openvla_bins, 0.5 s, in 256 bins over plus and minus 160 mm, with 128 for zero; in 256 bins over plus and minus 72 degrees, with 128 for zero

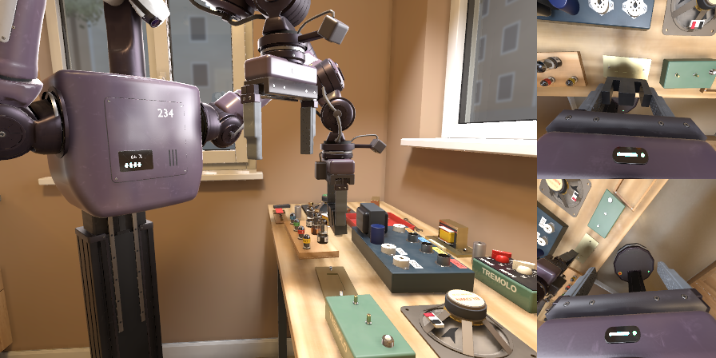R 22 -45 436, 1 99 15, -68 12 -73, 110. L 146 75 633, 2 99 15, -2 15 -99, 76. Base. Camera 338, -2 -99 -15

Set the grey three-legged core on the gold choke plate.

128 128 128 128 128 128 255 129 144 131 128 128 130 153 128 128 128
